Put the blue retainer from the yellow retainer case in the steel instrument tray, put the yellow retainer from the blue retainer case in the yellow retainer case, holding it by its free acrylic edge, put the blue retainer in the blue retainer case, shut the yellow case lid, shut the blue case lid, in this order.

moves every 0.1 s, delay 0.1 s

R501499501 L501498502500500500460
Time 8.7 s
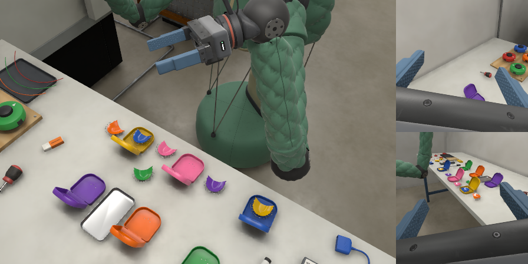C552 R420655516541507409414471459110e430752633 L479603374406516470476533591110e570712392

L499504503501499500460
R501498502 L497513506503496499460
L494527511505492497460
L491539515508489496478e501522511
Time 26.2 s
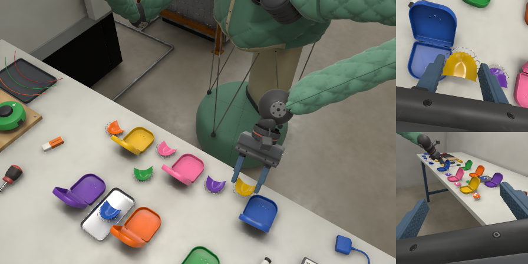C552 R420655516541507409414471459110e430752633 L526697363469577444413501549052e657611420

L454499533504502498500
L454499533504502498500
L454499533505502497500
L455498531505502497500
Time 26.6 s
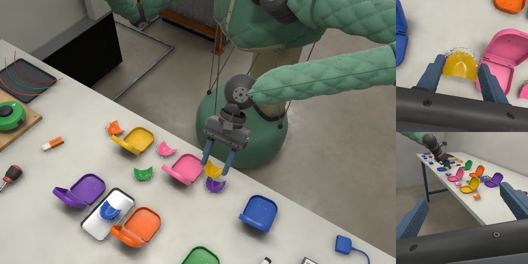C552 R420654516541507409414471459110e430752633 L509697375470581449414501551052e647621408

L455498531504502498500
L456499531504502498500
L459499529504501498500
L461498528503501498500
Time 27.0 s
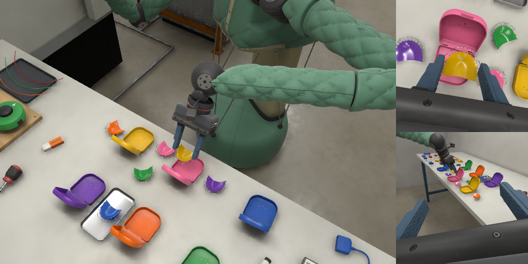C552 R420655516541507409414471459110e430752633 L490698388472585456416501554052e629642393

L460498528503502498500
L459500529504502498500
L457503530504502497500
L459505529503501497500
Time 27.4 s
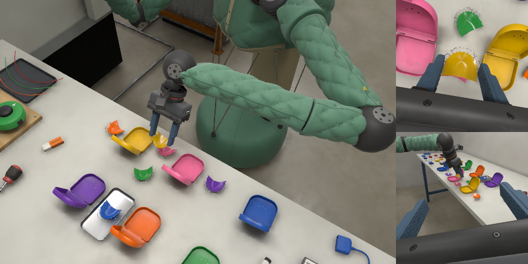C552 R420655516541507409414471459110e430752633 L470698401475589463417500556052e598676384

L466510525503501498500
L475514519
L487514511501501500500
R502498501 L495511505
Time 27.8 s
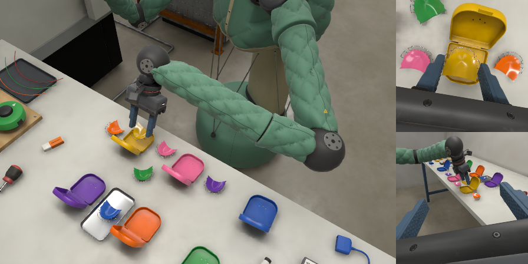C552 R420655516541507409414471459110e430752633 L458702409477591466418500557052e583687384

hold
hold
hold
R500499502 L501498501
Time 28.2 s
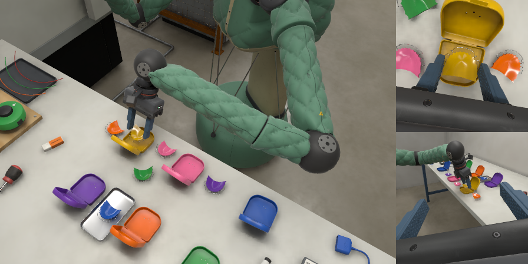C552 R420654516541507409414471459110e430752633 L456706411477591467418500558052e582689384

hold
hold
hold
L502504501
L502509501
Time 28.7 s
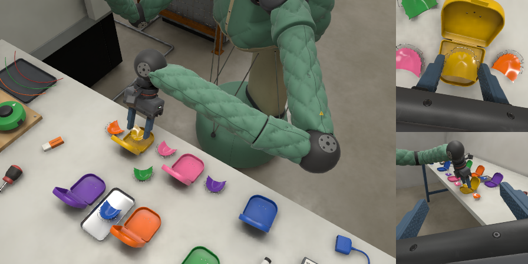C552 R420655517541507409414471459110e430752633 L456706410477591467418500558052e582689384

L501509501
R501498501 L500507501
L500504501
L501502501
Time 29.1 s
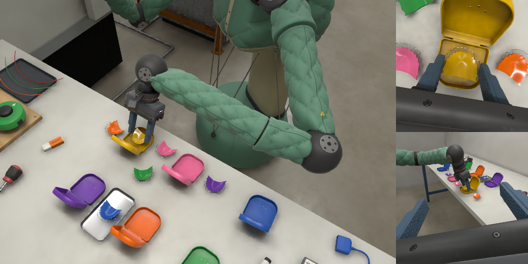C552 R420654516541507409414471459110e430752633 L456710410477591467418500558052e583689384

hold
L500498501500500500510
L500498501500500500508
hold
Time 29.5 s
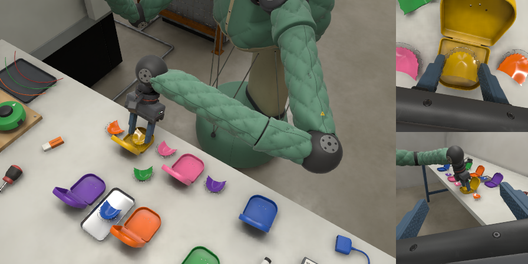C552 R420654516541507409414471459110e430752633 L456711410477591467418500558053e583690384

hold
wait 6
L500498502
hold
L500498501
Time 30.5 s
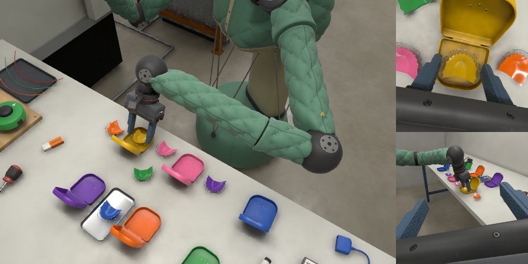C552 R420654516541507409414471459110e430752633 L456711410477591467418500558060e583690384

hold
hold
L501489501
L500478500499500500500
L499464496498500501500
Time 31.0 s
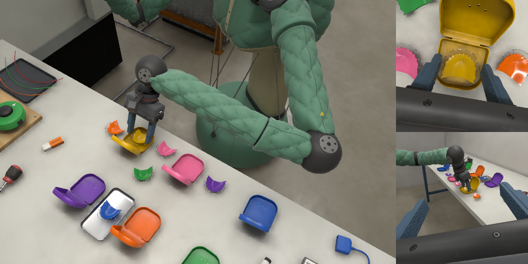C552 R420654516541507409414471459110e430752633 L456708410476591467418500558060e582689384

L498455491498499502500
L496453479497499502500
L493460468496500502500
L491471457495500503500
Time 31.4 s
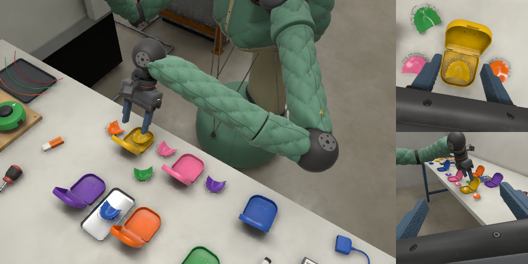C552 R420654516541507409414471459110e430752633 L455691404475589463418500557060e579685383

L489483452495499504500
L489491449495499504500
L488496448495499503500
L489499449495500503500
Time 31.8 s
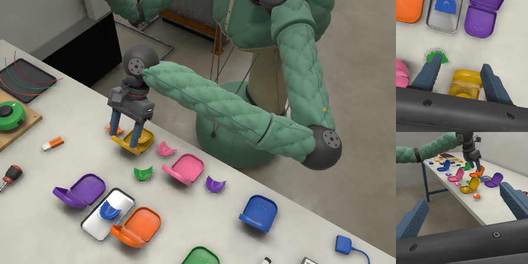C552 R420654516541507409414471459110e430752633 L450685385471586458417500557060e581683383

L488501449494500504500
L489507452495499504500
L491515458496499503500
L493522466496500502500
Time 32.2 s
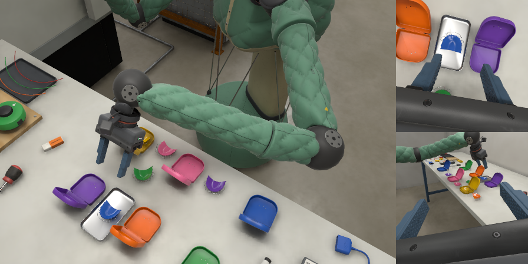C552 R420654516541507409414471459110e430752633 L445686364468582453417500556060e582682383

L495526476496500502500
L497529486
L498529492
L499524497
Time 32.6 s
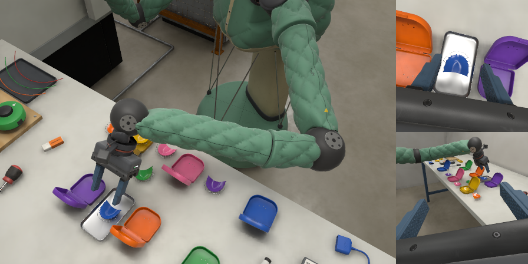C552 R420654516541507409414471459110e430752633 L443698352466579449417500556060e584685383

L500516499
L501507501
hold
hold
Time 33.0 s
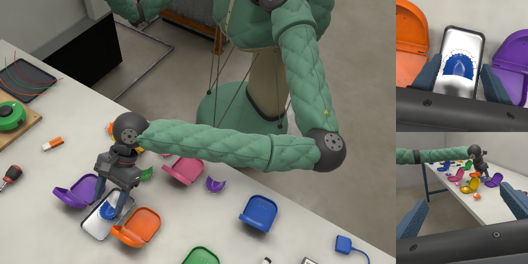C552 R420654516541507409414471459110e430752633 L442706351466579449417500556060e585687384

hold
L500504500
L500509500
L501510501
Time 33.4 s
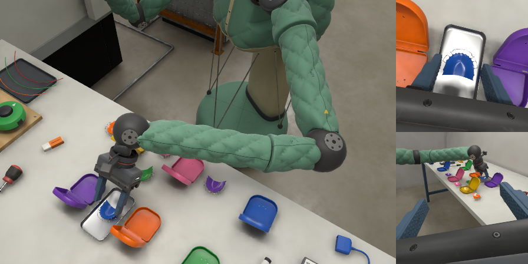C552 R420654516541507409414471459110e430752633 L442707351466579449417500556060e585687384

L501507501
L501503501
L501501501
hold
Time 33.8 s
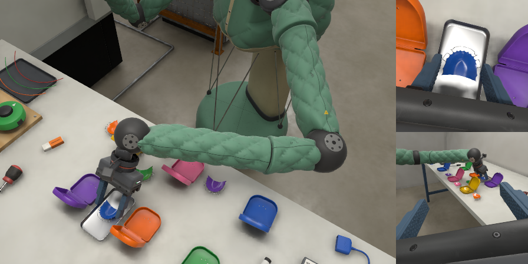C552 R420654516541507409414471459110e430752633 L442711350466579449417500556060e586688384

hold
L500498501500500501488
hold
hold
hold
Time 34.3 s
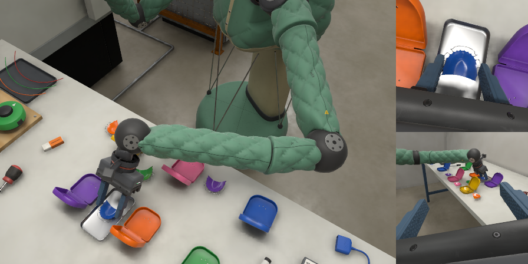C552 R420654516541507409414471459110e430752633 L442711350465579449417500556053e586688384

L501497501
L501495501499500500495
L501492501
L500488501
L500485501
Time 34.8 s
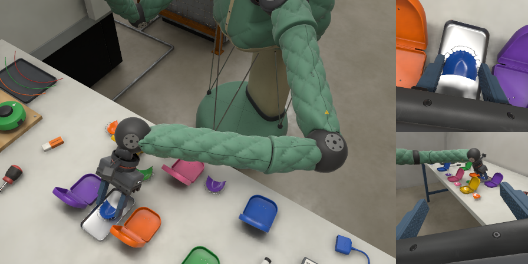C552 R420654516541507409414471459110e430752633 L442710350466578449417500556053e586687384

L500484500
L499486499
L499491500
hold
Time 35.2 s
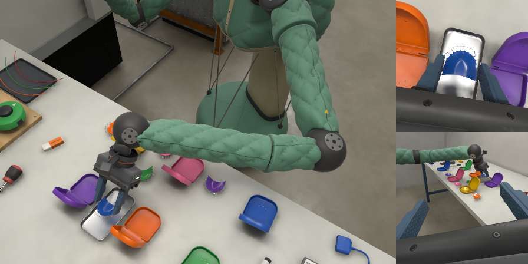C552 R420654516541507409414471459110e430752633 L442704350466579449417500556053e584687384

hold
hold
L502488501501500499500
L505478501e494496499
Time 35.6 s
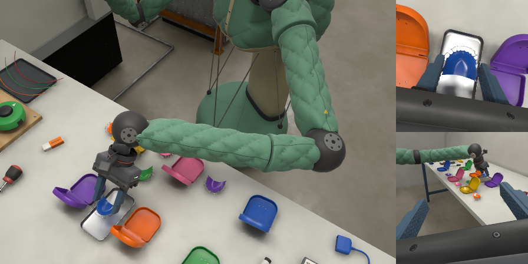C552 R420654516541507409414471459110e430752633 L442703350466579449417500556053e584686384

L516467502502499499500e503488498
R501499502 L529463503503499498500e514483498
L543469502504499497500e528477499
L552480501505498497500
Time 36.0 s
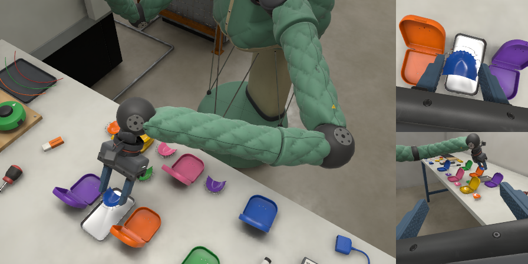C552 R420655516541507409414471459110e430752633 L450691350468581451416500555053e588681383

L556490501505498497500
L556496502505499497500
R500499501 L556499502505499497500
L556498502505498497500
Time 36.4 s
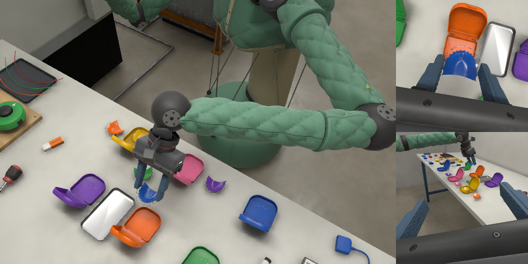C552 R420654516541507409414471459110e430752633 L477688350473586457415500553053e616657387

L556498502505498498500
L558499502505498497500
L557498502505499497500
L557498502505499497500e536459528
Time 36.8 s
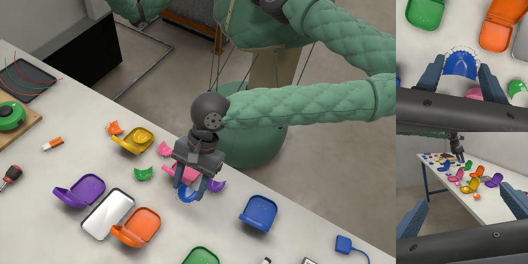C552 R420654517541507409414471459110e430752633 L498688351477589461414500551053e632638395

R500499501 L556498502505498497500e533467528
L557500502505498497500e531470529
L557502502505498497500e528473529
L555506502504499497500e525478527
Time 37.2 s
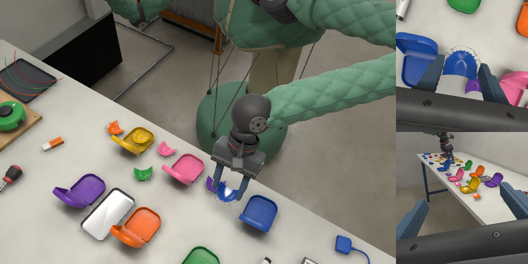C552 R420654516541507409414471459110e430752633 L525689351482593468412500548053e652617413

L546513502504499498500
L538520502503499498500
L526527501502499498500
L516529501
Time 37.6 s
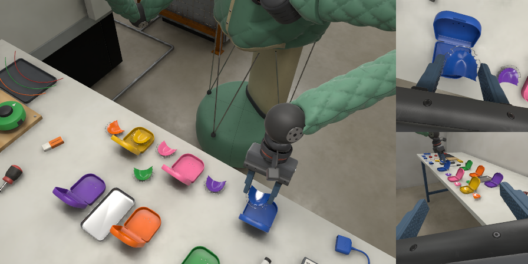C552 R420654516541507409414471459110e430752633 L540695352485595471412500547053e658612420

L508525501
L504517502
L501507502500500500500
hold
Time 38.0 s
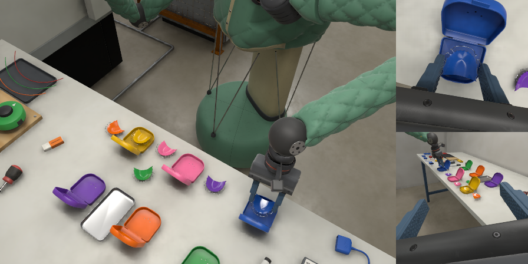C552 R420655516541507409414471459110e430752633 L543706352485595472412500547053e658612421

hold
L501498501
hold
L501503500
L500508500
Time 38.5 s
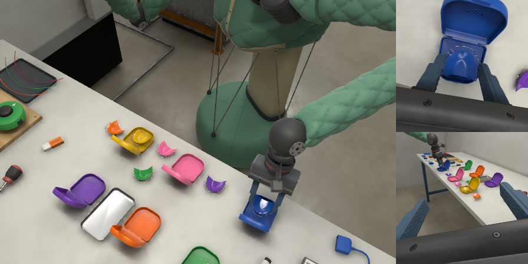C552 R420654516541507409414471459110e430752633 L543706352485595472412500547053e658612420

L500509500
L501507500
L501504501
L501501502
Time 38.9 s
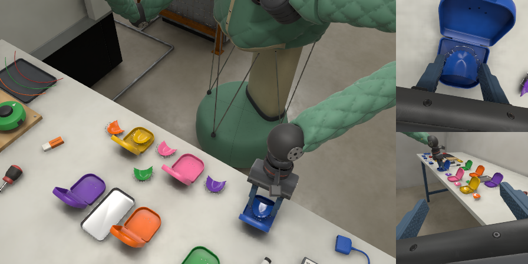C552 R420655516541507409414471459110e430752633 L543710351485595472412500547053e657612419

hold
L501498501500500500510
L500498501500500500508
hold
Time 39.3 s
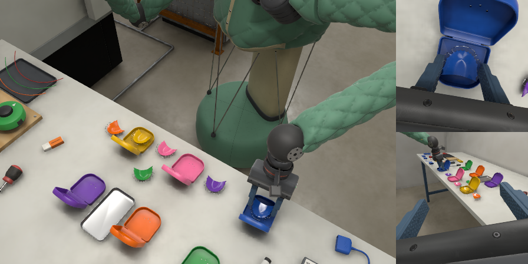C552 R420654516541507409414471459110e430752633 L543711351485595472412500547063e657613419

hold
L501498501
hold
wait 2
L499489501
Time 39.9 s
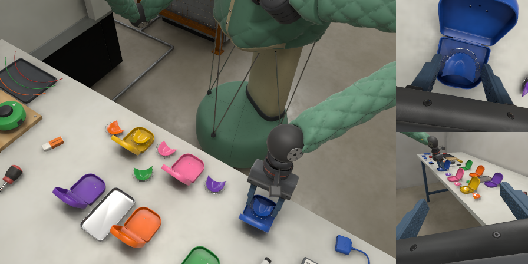C552 R420654516541507409414471459110e430752633 L543711351485595472412500547061e657612419

L496480503500501500500e500504498
L486471510
L474468517500502500537
L463474522
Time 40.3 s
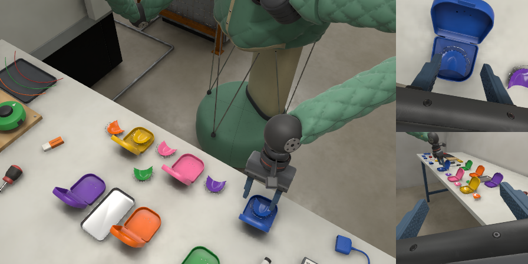C552 R420654517541507409414471459110e430752633 L537700355485595472413500548061e657613418

L458483525500502500500
L455490526
L456492526499501501500
L455493527499502501500e471532470
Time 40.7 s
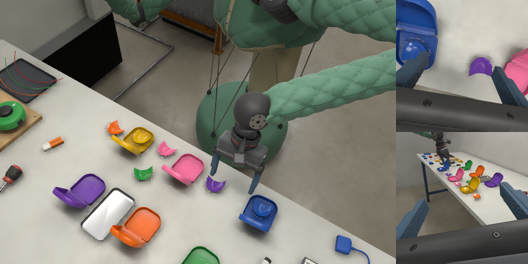C552 R420655516541507409414471459110e430752633 L520696364485595473413500550098e650617412

L454493528e467540467
L455493527500502501500
L455493527
L455494528499502500500
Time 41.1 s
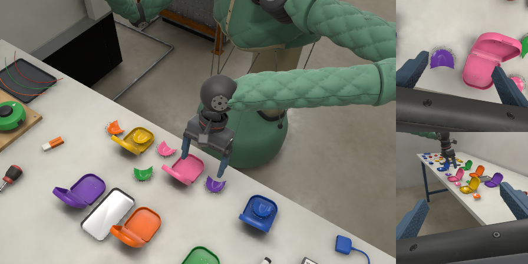C552 R420655516541507409414471459110e430752633 L499693376483595472415500552098e634635397

L454494528499502500500
L455494526
L454493527500502501500
L454493528
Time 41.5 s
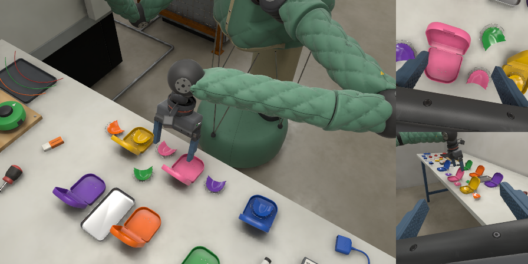C552 R420655516541507409414471459110e430752633 L479691387482594472416500554098e612662386

L454494528499502500500
L455496526499502500500e431546494
L455499525e433538498
L462503519499501500500e449525500
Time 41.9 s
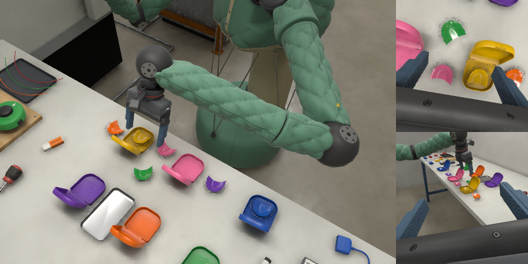C552 R420655516541507409414471459110e430752633 L462690396481594472417500556098e590679383

L469508514e461512501
R502498501 L480509507499501501500e480502500
L490509503
L497506500
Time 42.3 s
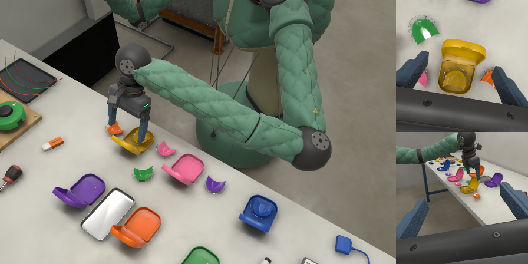C552 R420655516541507409414471459110e430752633 L450694401480594472418500558098e574684383

hold
hold
R500499502
L501498501
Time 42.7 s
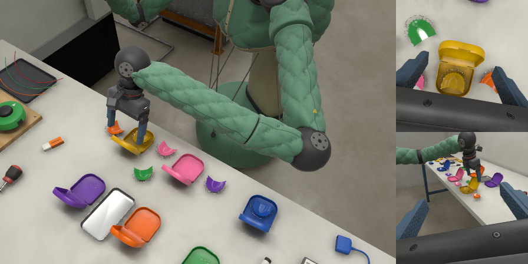C552 R420654516541507409414471459110e430752633 L449695401480594472418500558098e574685383

hold
L500501500
L499508498
L498515496
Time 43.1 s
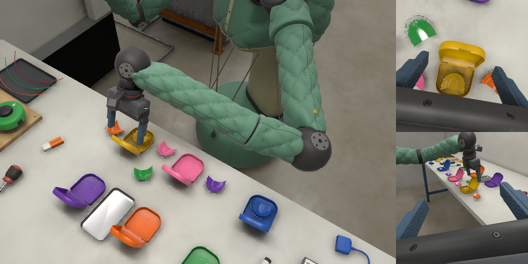C552 R420655517541507409414471459110e430752633 L449696401480594472418500558098e575685383

L496520494
L496519494
L497514496
L499508498
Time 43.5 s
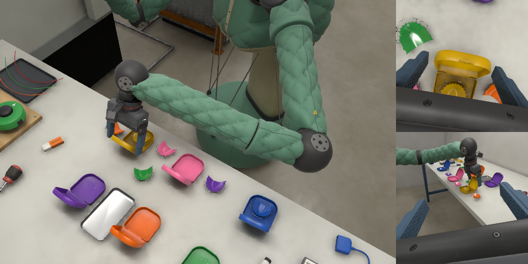C552 R420655516541507409414471459110e430752633 L448705398480594472418500558098e576687383

hold
hold
L501498502500500500480
hold
